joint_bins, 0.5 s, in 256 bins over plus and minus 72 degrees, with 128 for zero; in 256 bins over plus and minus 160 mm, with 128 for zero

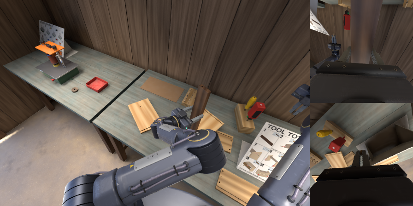R joints 23 54 -15 26 -5 90 16, 583 -532 304, 0 0 -100, -73 -68 0, 6. L joints -60 93 -57 108 -5 -90 -132, 541 -101 237, 65 -76 -3, 76 65 -5, 60. Torso joints 590. Base. Head 12 49. Camera 50 13 840, 64 14 -76, 21 -98 0

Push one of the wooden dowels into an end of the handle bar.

128 128 128 128 128 128 128 1 128 130 128 127 130 127 125 115 128 128 128 128 128 128
